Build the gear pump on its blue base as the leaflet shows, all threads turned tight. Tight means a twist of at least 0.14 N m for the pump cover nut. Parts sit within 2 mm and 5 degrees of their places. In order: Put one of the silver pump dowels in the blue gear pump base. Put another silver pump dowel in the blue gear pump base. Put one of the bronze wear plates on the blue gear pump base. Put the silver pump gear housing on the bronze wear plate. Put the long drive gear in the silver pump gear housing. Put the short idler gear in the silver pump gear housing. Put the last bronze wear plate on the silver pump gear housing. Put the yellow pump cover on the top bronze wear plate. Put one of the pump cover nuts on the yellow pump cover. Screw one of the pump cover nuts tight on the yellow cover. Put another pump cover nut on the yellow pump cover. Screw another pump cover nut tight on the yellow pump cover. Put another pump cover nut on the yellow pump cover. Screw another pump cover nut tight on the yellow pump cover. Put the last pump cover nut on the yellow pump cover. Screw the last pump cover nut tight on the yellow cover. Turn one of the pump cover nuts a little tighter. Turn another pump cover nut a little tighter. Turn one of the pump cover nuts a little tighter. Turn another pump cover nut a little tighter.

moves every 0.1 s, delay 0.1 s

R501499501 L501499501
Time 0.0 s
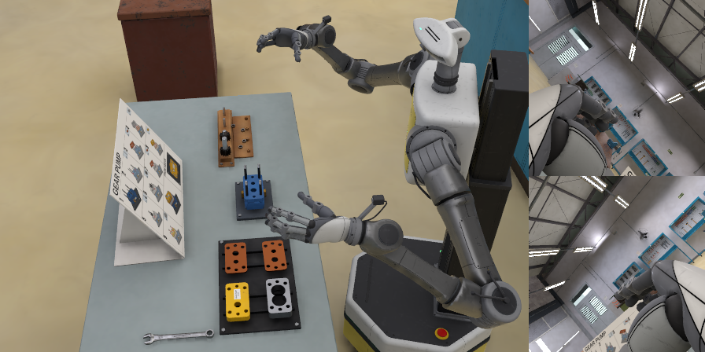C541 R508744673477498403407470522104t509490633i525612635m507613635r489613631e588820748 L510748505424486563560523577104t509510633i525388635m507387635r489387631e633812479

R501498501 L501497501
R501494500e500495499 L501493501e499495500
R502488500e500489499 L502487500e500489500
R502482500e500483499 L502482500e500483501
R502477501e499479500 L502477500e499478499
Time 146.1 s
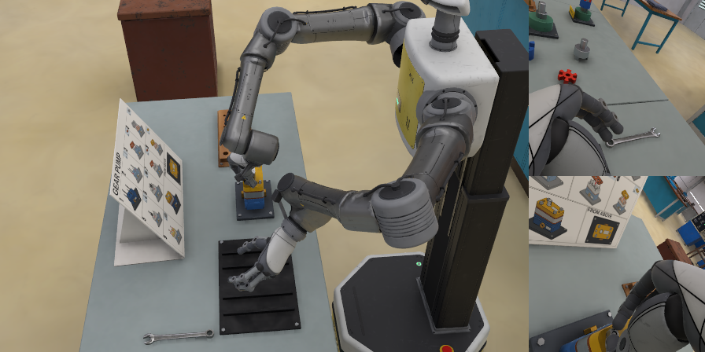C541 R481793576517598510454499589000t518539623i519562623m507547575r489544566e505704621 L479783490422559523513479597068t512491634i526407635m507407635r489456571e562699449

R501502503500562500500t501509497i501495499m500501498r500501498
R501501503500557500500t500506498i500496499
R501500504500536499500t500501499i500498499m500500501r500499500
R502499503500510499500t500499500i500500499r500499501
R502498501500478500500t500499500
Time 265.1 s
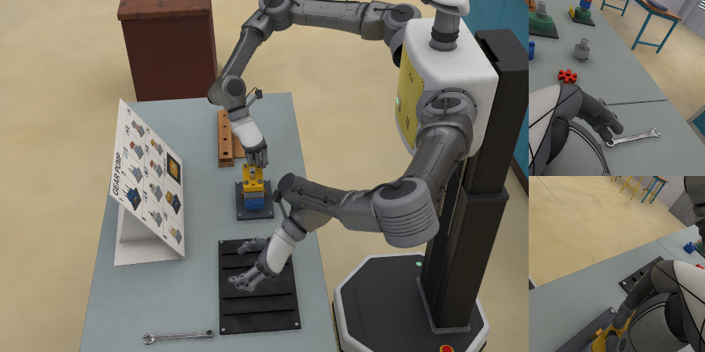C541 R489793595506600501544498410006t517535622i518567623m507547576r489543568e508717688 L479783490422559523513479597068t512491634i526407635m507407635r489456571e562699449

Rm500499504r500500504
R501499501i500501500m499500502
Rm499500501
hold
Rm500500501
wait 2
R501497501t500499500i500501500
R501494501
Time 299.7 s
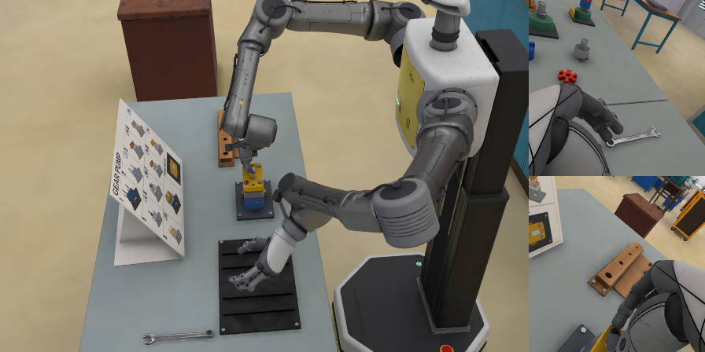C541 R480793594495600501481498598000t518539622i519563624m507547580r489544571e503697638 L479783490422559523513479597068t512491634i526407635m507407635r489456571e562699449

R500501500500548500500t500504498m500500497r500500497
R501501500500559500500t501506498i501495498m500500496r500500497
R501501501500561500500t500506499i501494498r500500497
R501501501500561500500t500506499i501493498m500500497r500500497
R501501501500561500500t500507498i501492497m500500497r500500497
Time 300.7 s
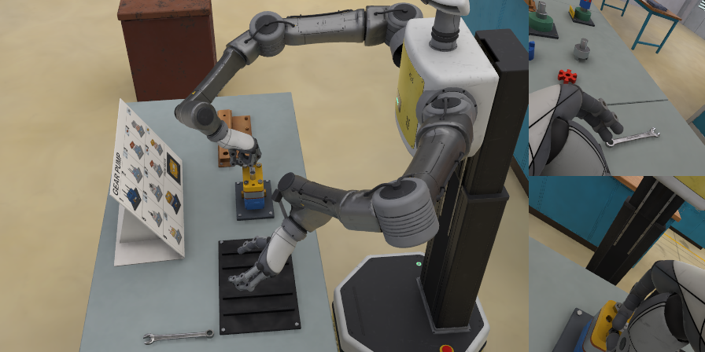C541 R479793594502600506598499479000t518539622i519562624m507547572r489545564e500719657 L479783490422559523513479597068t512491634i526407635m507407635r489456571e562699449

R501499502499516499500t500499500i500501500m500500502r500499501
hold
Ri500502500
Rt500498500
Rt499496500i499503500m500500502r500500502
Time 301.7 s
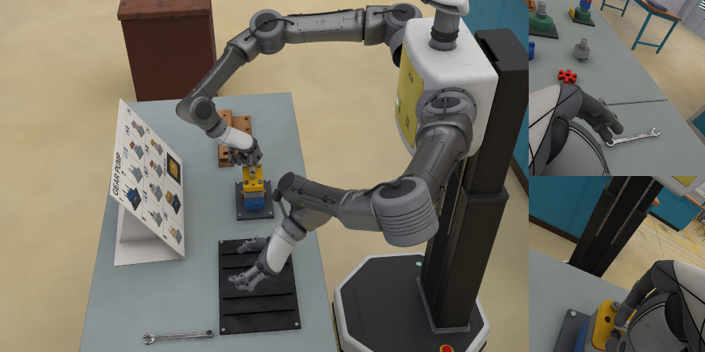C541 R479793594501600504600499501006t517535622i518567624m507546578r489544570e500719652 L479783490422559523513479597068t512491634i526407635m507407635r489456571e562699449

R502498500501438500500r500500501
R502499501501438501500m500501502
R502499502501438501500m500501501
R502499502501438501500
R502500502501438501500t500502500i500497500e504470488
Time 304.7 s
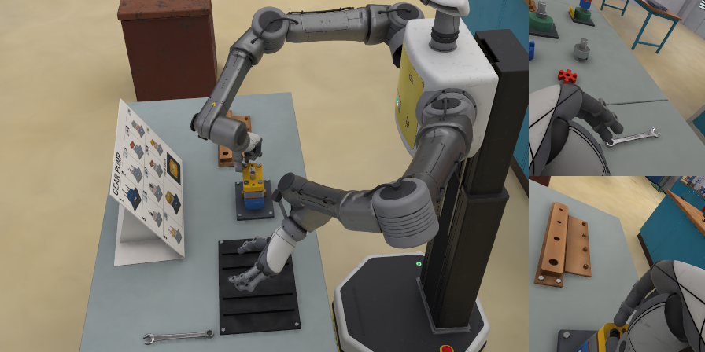C541 R479793594495600502524499597005t517536622i518567624m507547577r489544571e502704637 L479783490422559523513479597068t512491634i526407635m507407635r489456571e562700449

R502501501501445500500i501495500
R501500502501468500500t501504500i501495500
R501499501500497500500t500501500i500497499
R500500500500529501500t500504499i500495497m500500498r500500498
R500501500500550500500t500504498m500500497r500500497
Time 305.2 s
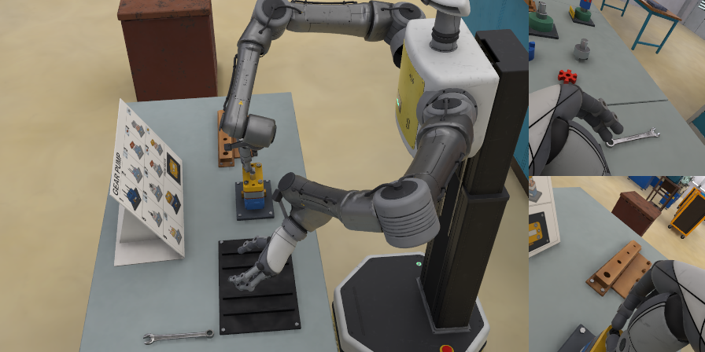C541 R480793594494600501490498600000t518539622i519562624m507547580r489544570e502700637 L479783490422559523513479597068t512491634i526407635m507407635r489456571e562700449

R501501500500559500500t501506498i501495498m500500496r500500497
R501501501500561500500t500505499i501494498m500500497r500500497
R501501501500561500500t500505499m500500497
R501501501499561500500t500505499i501493497r500501498
R501501501499561500500m500500497r500501498
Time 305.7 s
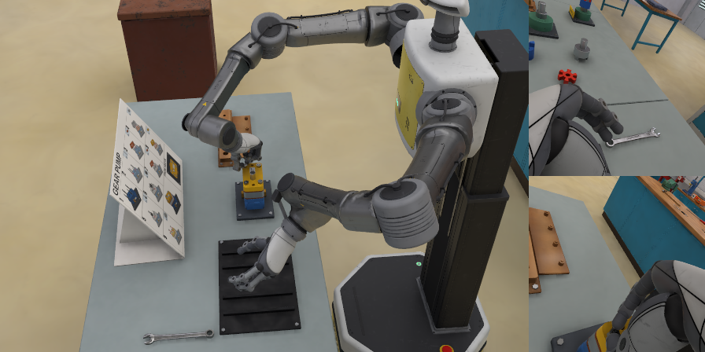C541 R479793594499600506588499547000t518540622i519563624m507547574r489545566e501715641 L479783490422559523513479597068t512491634i526407635m507407635r489456571e562700449

R500501502500561500500
R500502502500561500500e499515543
R500501502499555500500t500504499i501496498
R501499502499534499500t500501500i500499500m500500501
R501499502499514499500t500499500i500501500
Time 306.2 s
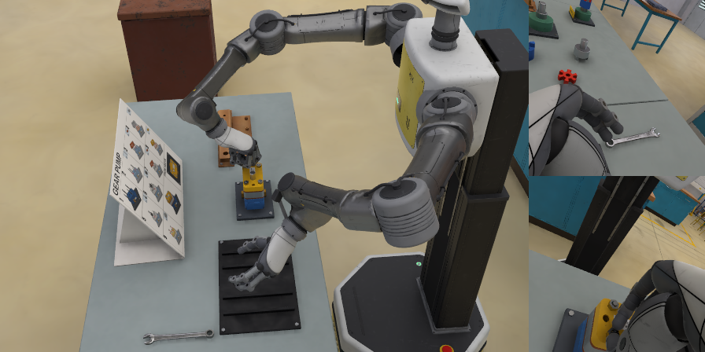C541 R479793594503600505595499468000t518540622i519563624m507547572r489545565e501721660 L479783490422559523513479597068t512491634i526407635m507407635r489456571e562699449

R501499501
Rt500498500i500502500
hold
Rt499497500i499503500m500500502r500499502
Rm500500504r500499504
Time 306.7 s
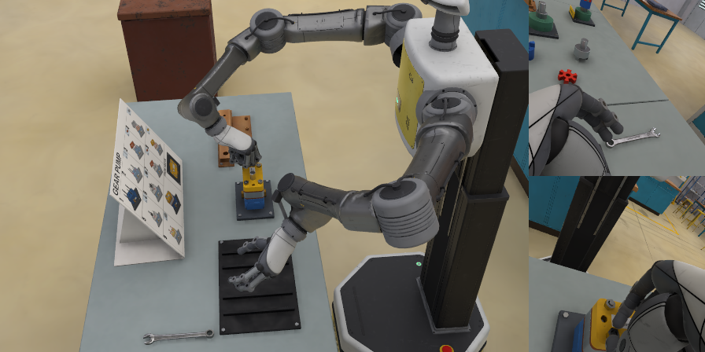C541 R479793594504600505594498465004t517537622i518566624m507547574r489544566e501721661 L479783490422559523513479597068t512491634i526407635m507407635r489456571e562699449

R502499501500493500500t500497500m500500502r500499505
R502498500500471500500m500500502r500499504
R502498500500450501500m499500502
R502498499500440501500
R502498500501438500500m500500502r500500501
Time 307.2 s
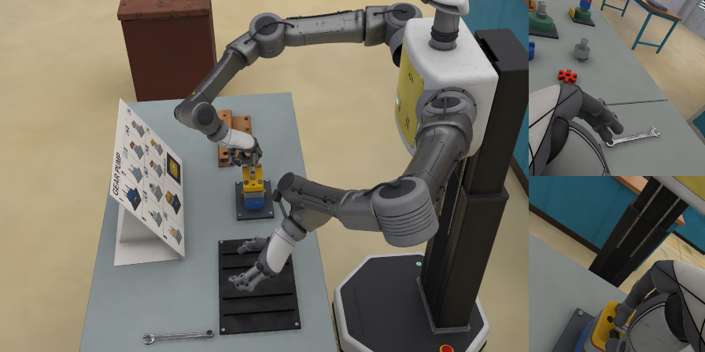C541 R479793594500600504594499533006t517534622i518567624m506547578r489543571e500718648 L479783489422559523513479597068t512491634i526407635m507407635r489456571e562699449

R502498502501438500500m500500503
R502498502501438501500
R502499503501438501500e504471480
R502500502501438501500t500502500i500497500
R501501502501438501500t501505500i501495500
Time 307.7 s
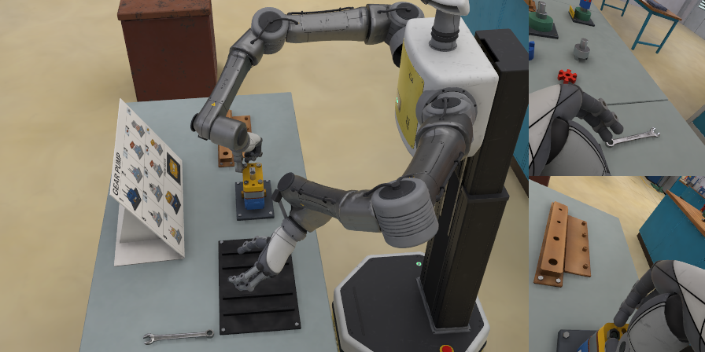C541 R480793594496600502524499597006t517535622i518567624m507546580r489543571e502705637 L479783490422559523513479597068t512491634i526407635m507407635r489456571e562699449

R501501502501445501500i501495500
R501500502501468500500t501505500i501494500
R501500501500497500500t500501500i500498499
R500500500500529500500t500504498i500495497m500501499r500500499
R501500500500550500500t500505498m500500497r500500497
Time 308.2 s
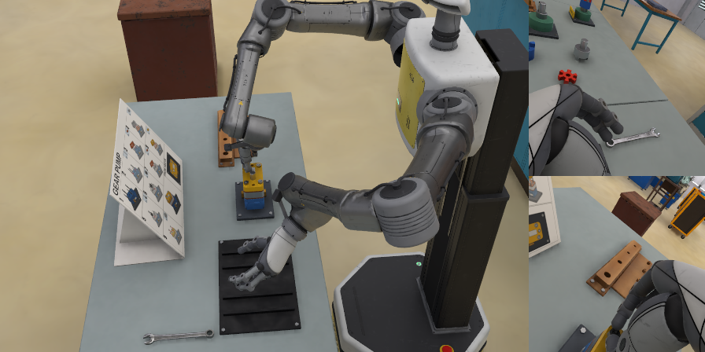C541 R479793594495600502500498600000t518539622i519563624m507547580r489543571e502700638 L479783490422559523513479597068t512491634i526407635m507407635r489456571e562699449

R501501500500560500500i501495498m500500496
R501501501500561500500t500505499i501494498r500500497
R501501501500561500500t500506499i501492497m500500497r500500497
R501501501500561500500t500507498m500500497r500500497
R501501501499561500500t500507498i501491496m500500497r500501497
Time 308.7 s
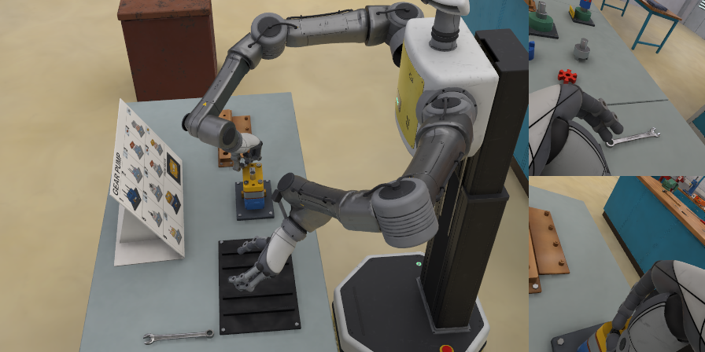C541 R479793594498600506582498557000t518539622i519563624m507547575r489543566e501715641 L479783490422559523513479597068t512491634i526407635m507407635r489456571e562699449

R501501501499562500500t501507498m500500497
R501501501499561500500e498514543
R501501501500555500500t500505499i501495498r500500499
R501500502500534499500t500501500i500499500m500500501r500499500
R501498502499507499500t500499500i500501500r500500501
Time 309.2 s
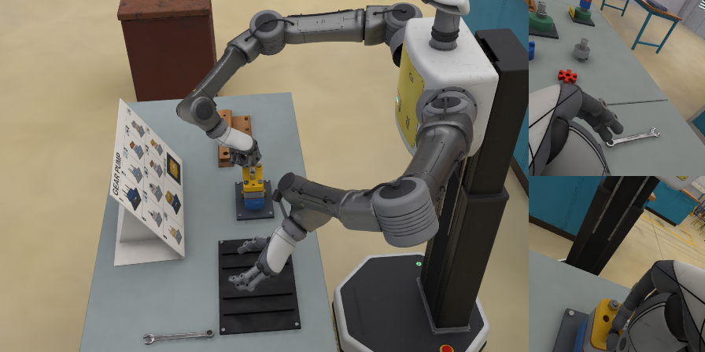C541 R479793594503600505595499468000t518539622i519562624m507547572r489544564e501721660 L479783490422559523513479597068t512491634i526407635m507407635r489456571e562699449

R501498501499474500500i500502500r500500501
R502498500499451500500t500498500i500502500
R503498499500441500500t500498500i500502500m500500501
R502498500501439500500t499497500i499504500m500500502r500500502
R502498502501438501500i499503500m500500505r500500504
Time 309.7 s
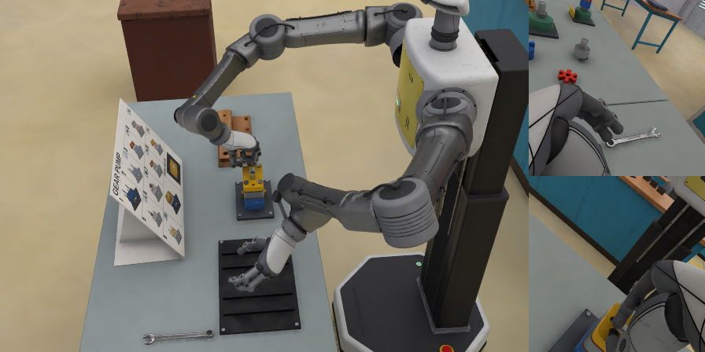C541 R479793594499600504585499553004t517536622i518566624m507547574r489544566e500717644 L479783490422559523513479597068t512491634i526407635m507407635r489456571e562699449

R502498502501437501500t500498500m500500505r500500505
R502499502501438501500
R502500501501438501500t500503500i500496500m500500503r500500503
R501501502501438501500t501505500i501494500e504468495
R501501502501446500500t501505500i501494499
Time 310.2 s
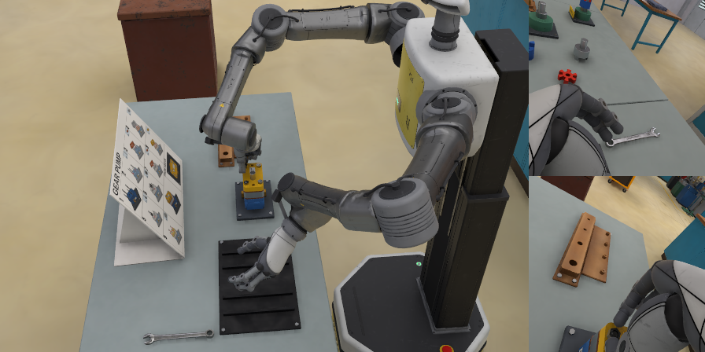C541 R479794594495600501491499600001t518538622i519564625m507546580r489544571e502702638 L479783490422559523513479597068t512491634i526407635m507407635r489456571e562699449

R502500502501469500500t501505500i500499499
R501499501500497500500t500503499i500496498m500501500r500500499
R500500501500528500500t500504498i501494497m500500497r500500497
R500501501500550500500t500504498
R501501500500560500500t500505498m500500496r500500497
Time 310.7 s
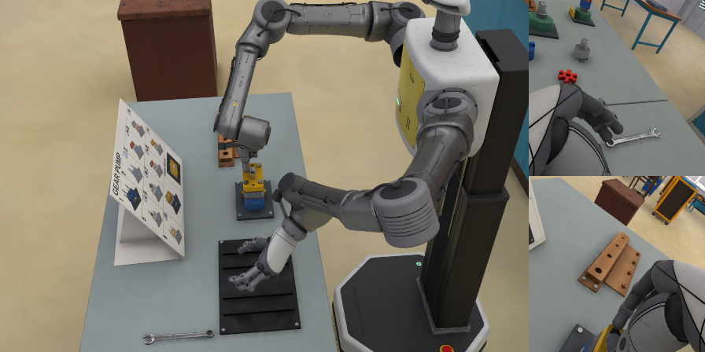C541 R480793594495600502510498599000t518539622i519563623m507547578r489544569e502703637 L479783490422559523513479597068t512491634i526407635m507407635r489456571e562699449

R501501500500561500500i501494498m500500497r500500497
R501501501500561500500t500506499m500500497
R501501501500561500500t500506498i501492497m500500497r500501497
R501501501500561500500t500507498m500500497
R500502502499562500500
